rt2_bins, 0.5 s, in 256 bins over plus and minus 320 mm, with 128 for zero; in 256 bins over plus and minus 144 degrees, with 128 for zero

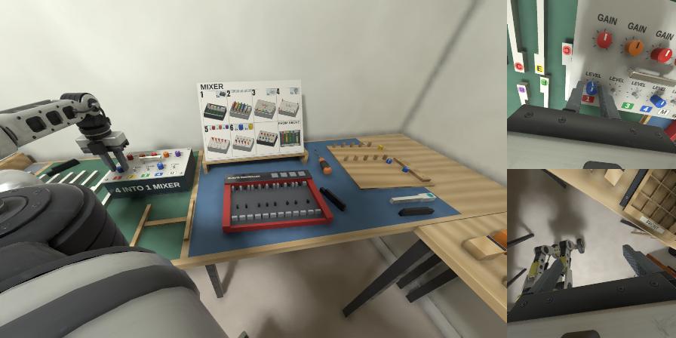R 293 -407 247, 0 0 -100, 0 -100 0, 110. L 166 711 107, 0 0 -100, 74 -67 0, 29. Base. Head 40 37. Camera 106 56 455, 61 51 -61, 64 -77 0

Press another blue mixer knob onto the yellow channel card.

0 128 128 128 128 128 128 0 135 111 140 128 128 124 182 128 128 128 128 128
